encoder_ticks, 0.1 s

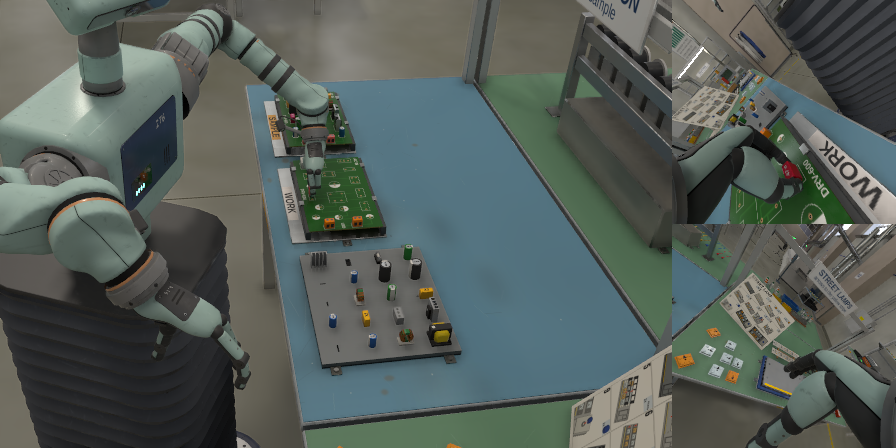R joints 54 131 -42 118 133 -62 32, 365 -434 423, 0 0 -100, 100 0 0, 81, tips 13 -10 103, 18 89 104, 3 90 105. L joints -35 81 0 99 143 -56 -82, 223 469 39, 1 -2 -100, -44 90 -2, 8, tips 13 -25 105, 13 -55 105, 5 -36 56. Torso joints 311. Base. Camera 635 -942 1040, -19 78 -60, 96 27 4
2659,3539,1575,3391,3557,1343,2416,81,13,-10,103,18,89,104,3,90,105,1649,2969,2044,3179,3669,1414,1116,8,13,-25,105,13,-55,105,5,-36,56,311,0,0,2048

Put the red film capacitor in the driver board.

2659,3539,1575,3391,3557,1343,2416,81,13,-10,103,18,89,104,3,90,105,1644,2961,2052,3180,3671,1414,1107,0,14,-32,103,14,-48,104,5,-36,56,311,0,0,2048
